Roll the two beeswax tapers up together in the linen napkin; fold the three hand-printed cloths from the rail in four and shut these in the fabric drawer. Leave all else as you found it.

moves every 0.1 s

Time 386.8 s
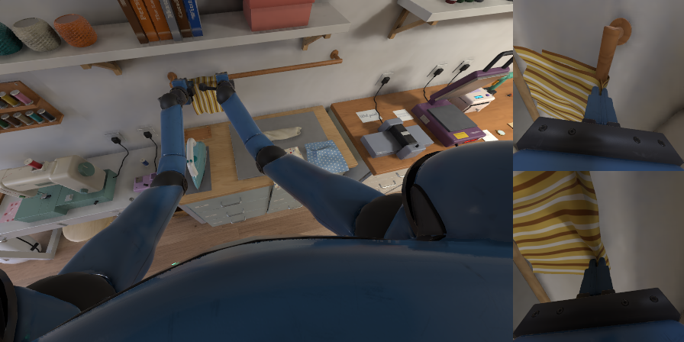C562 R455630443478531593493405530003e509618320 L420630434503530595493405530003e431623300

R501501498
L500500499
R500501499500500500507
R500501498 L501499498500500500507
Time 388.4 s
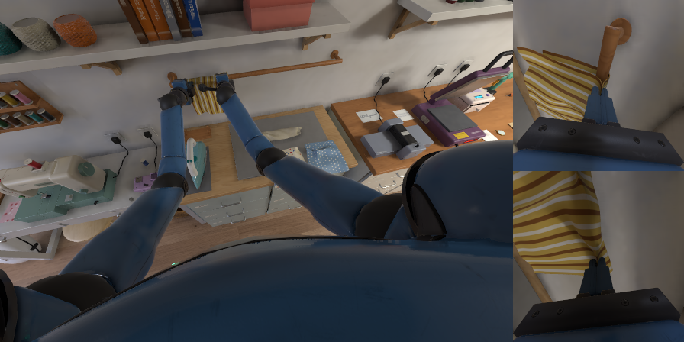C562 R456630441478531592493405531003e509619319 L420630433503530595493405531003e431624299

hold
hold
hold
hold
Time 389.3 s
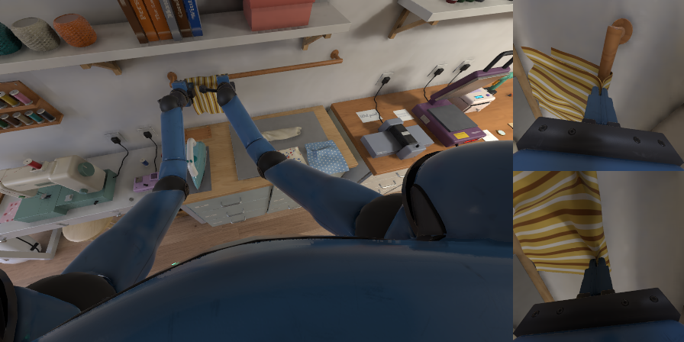C562 R456630439478532592493405531003e511622316 L421630431503531595493405531003e432627296

R508500478498500499500 L507500477498500500500
R509501474497500499500 L508502475497500499500
R509502473497500499500 L508502473497500499500
R509503473496500499500 L508503472496500499500
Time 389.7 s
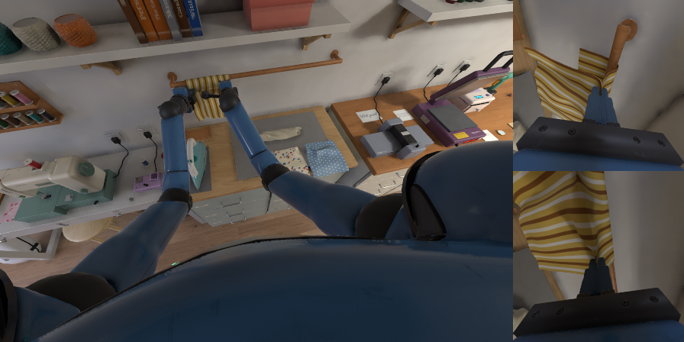C562 R460631428478536591492407535002e514631309 L424631419503535594492407535003e433634289

R509504472496500499500 L509504472496500499500
R509505471495501499500 L509505471495500499500
R509507470495501499500 L509507470495500499500
R509507470495500499500 L508507470495500499500
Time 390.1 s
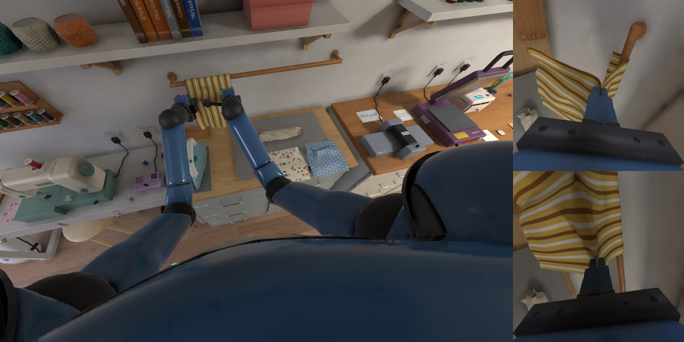C562 R464633415479543588490409541002e517638301 L428633406503541591491409541003e436641280

R509508471494500498500 L508508470495500498500
R508508473494500498500 L508508472494500498500
R507508475495500499500 L507508475494500499500
R506507479495500499500 L506507479494500499500
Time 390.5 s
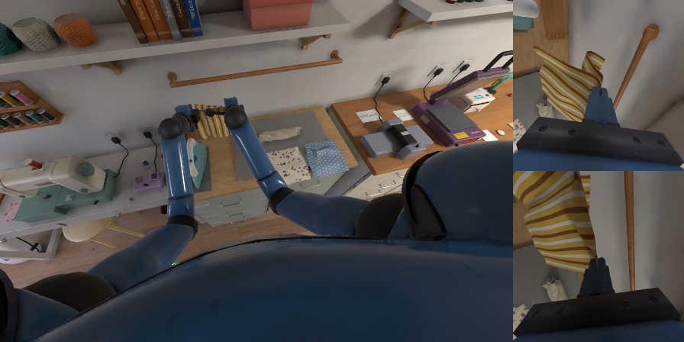C562 R468637402480550584489413549002e521643294 L431637393504549587489413549003e437646272

R505506482495500498500 L505506482494500498500
R503506485495498498500 L504506483495498498500
R502505488495496499500 L503505483495496499500
R502504491496494499500 L503505483495494499500
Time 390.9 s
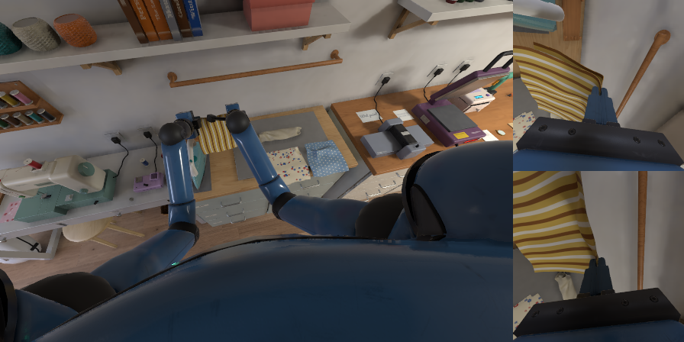C562 R470639395478556580485417554002e523645291 L433639385502555583485418555003e438647268

R501505493496492499500 L503504483495492498500
R500505494496490499500 L504504482495490498500
R499504495497488498500 L504504482495489498500
R497503497497487498500 L505504482495488498500
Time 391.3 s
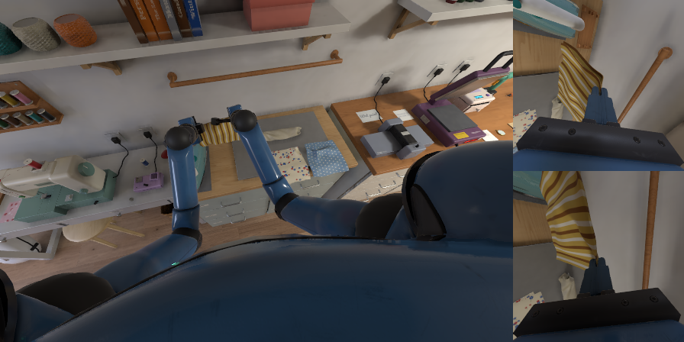C562 R469642392468561572475421556002e525645291 L435641377492561579474423558003e441649264

R496503498497487498500 L505504482496486497500
R496504498498486498500 L504504482496485497500
R495504498498485498500 L505504482496485497500
R494503498498484497500 L506504483496485496500
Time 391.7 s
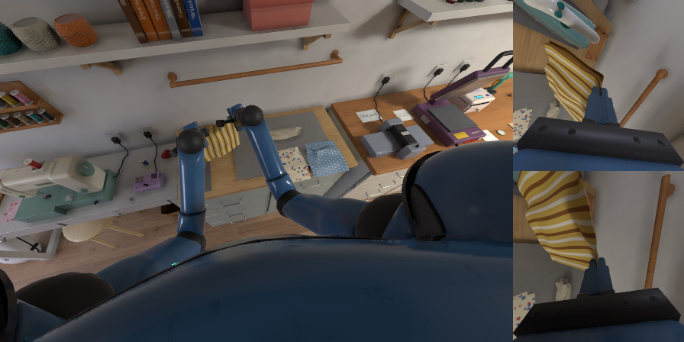C562 R468643392457564563463423552002e527644294 L436643370480566572460427556003e444650262

R494503499498486497500 L506504484497486496500
R496502499499491499500 L504502490498491497500
L501500497499497499500
hold
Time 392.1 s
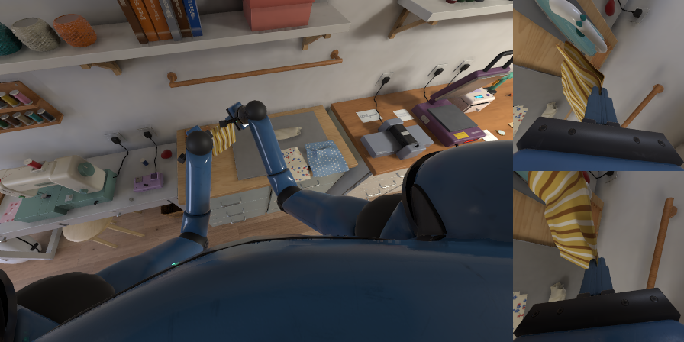C562 R466644391449567554452426546002e527643296 L438644365472570566448431551003e446650262

hold
hold
hold
L500500500
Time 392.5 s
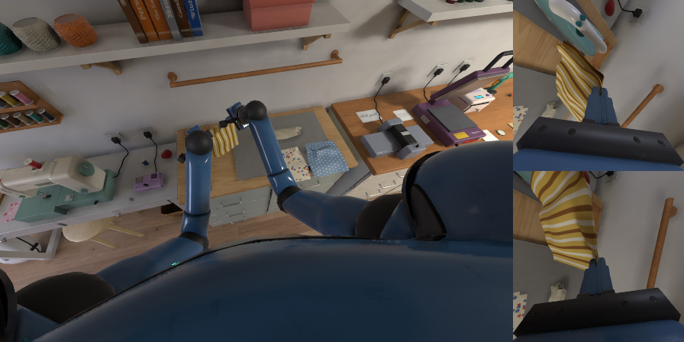C562 R466644391449567554452426547002e527643297 L438644365472570566448431551003e446650262

R500500500500499499500 L500500499500499500500
R496502499500494498500 L503502493499494498500
R493503497499488497500 L506504486498488496500
R493503496499486497500 L507504484498486495500
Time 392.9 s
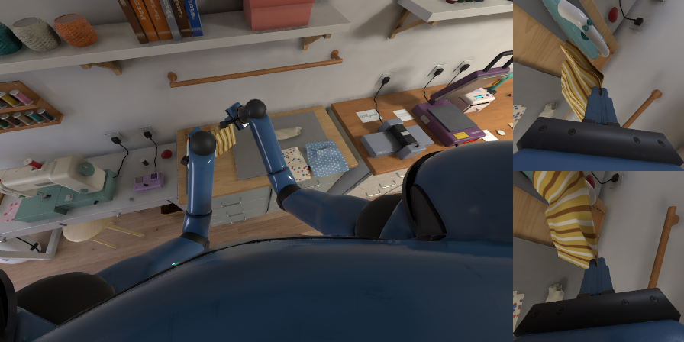C562 R464645391446569549446427542002e527642298 L440645362468572562442433546003e447650261

R493504495499486497500 L507504485498487494500
R493505494500487497500 L506505485498488494500
R492505493500488497500 L505505485498488494500
R492504493500489497500 L505504485498489494500
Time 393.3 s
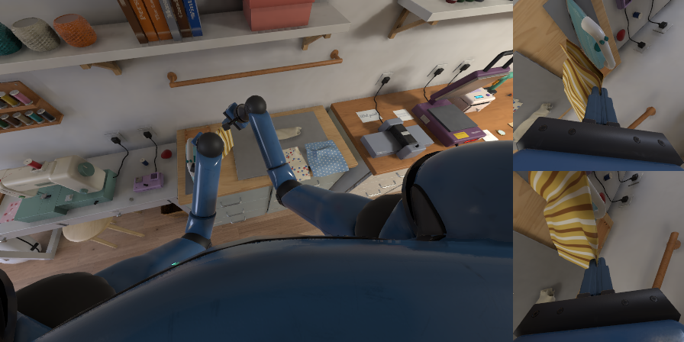C562 R461648388440571537435430531002e526640301 L442648355463576553428440535003e449650261

R492504492500489496500 L505504486499489494500
R491505491501489496500 L505505486499489494500
R490505491501489496500 L505505486499489494500
R490505491501489497500 L504505487500489493500
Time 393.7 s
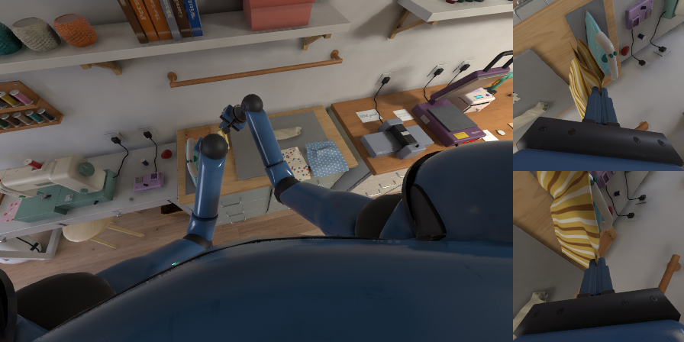C562 R457650385439575527427434518002e524639303 L445650349462580546418448523003e450650260

R489505491501489497500 L503506487501489493500
R489505491502489496500 L503506487501489493500
R488505491502489496500 L503506488501489493500
R487506490502489497500 L502506488501490493500
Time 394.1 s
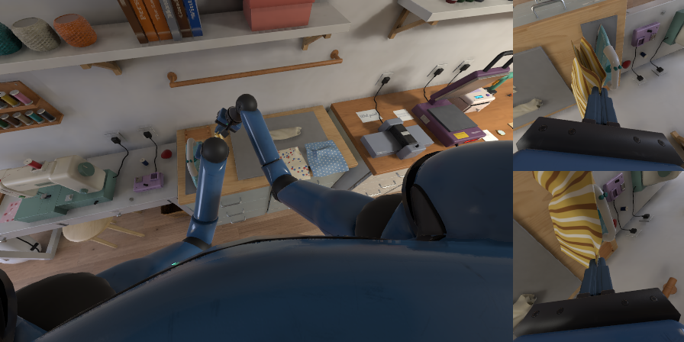C562 R452652381439577520422437506002e522637304 L446652344463583541411456509003e449651258

R487507489502489497500 L502507489501490493500
R487508490502489496500 L501508490502489493500
R485508490502489496500 L500508490502490493500
R483509490502489497500 L498509490502490493500
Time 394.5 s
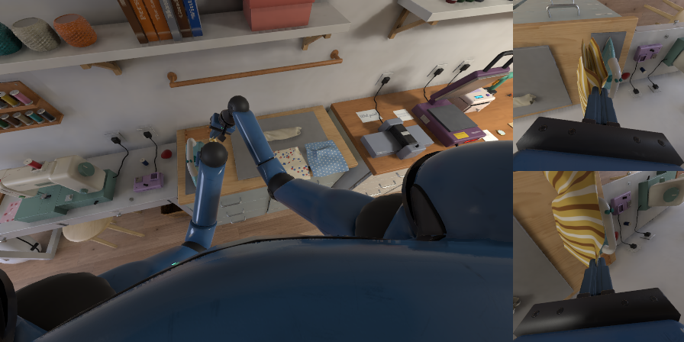C562 R446656377441580512419442490002e518636305 L447655339466586538406466494003e448652254

R482511490502489497500 L495511490503490493500
R481512490503490497500 L494512492503491494500
R483511491503492497500 L494511493502492495500
R487508493502494498500 L496508495502494496500
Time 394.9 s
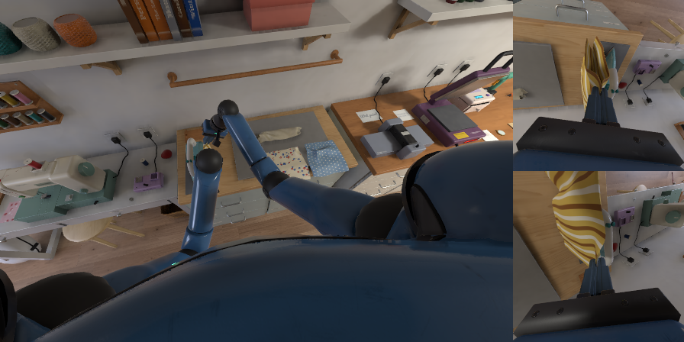C562 R438661372444582505419446475002e514633305 L445660335469588536405476479003e446653249

R492505496501496499500 L497506496502496497500
R496503498
R499500499
hold
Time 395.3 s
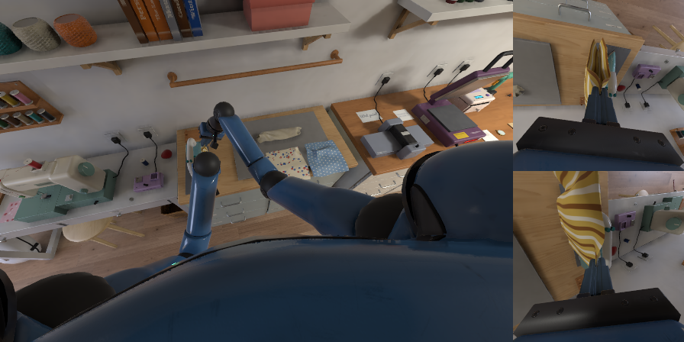C562 R435663371445583504420448470002e512633305 L443663334471588537406479474003e445654247

hold
hold
hold
hold
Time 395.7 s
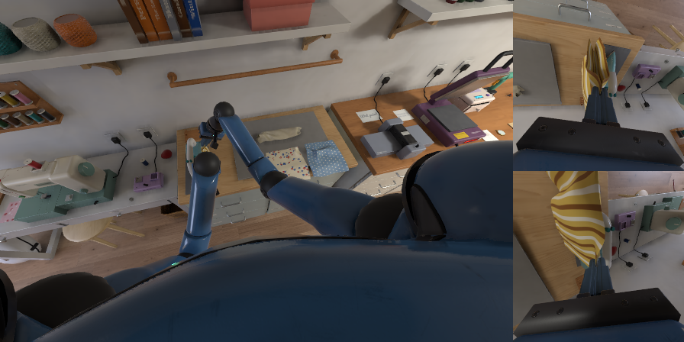C562 R435663371445583504420448471002e512633305 L443663334471588536406479474003e445654247

hold
hold
hold
hold
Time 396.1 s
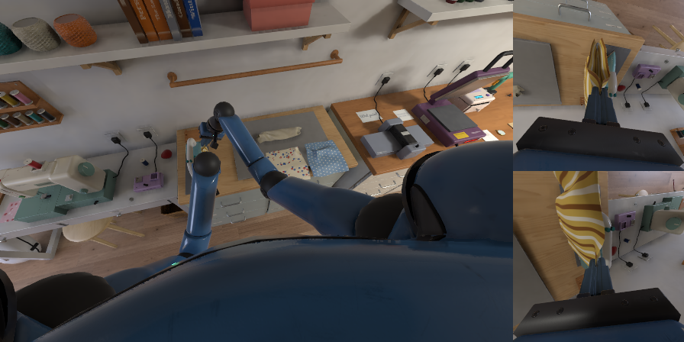C562 R435663371445583504420448471002e512633305 L443663334471588536406479474003e445654247

hold
hold
hold
hold
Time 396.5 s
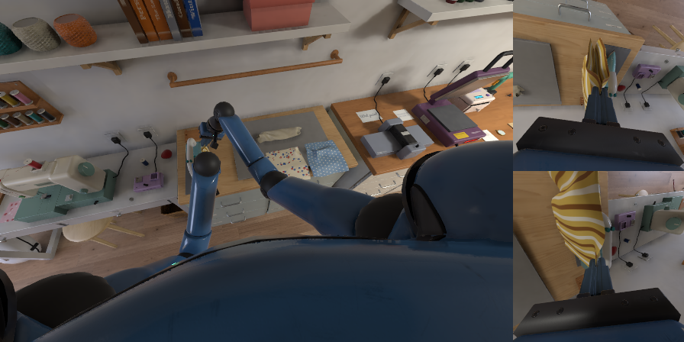C562 R435663371445583504420448471002e512633305 L443663334471588536406479474003e445654247

hold
hold
hold
hold
